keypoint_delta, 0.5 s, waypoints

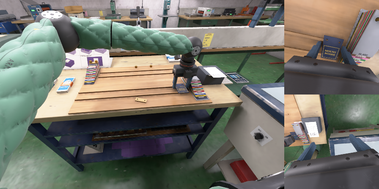R 562 91 607, 0 100 0, 97 0 24, 110. L 215 373 508, 0 100 0, 100 0 9, 66. Camera 399, 0 65 76, 100 0 0

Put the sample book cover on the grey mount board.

R500500500 L499500500490499499514500501
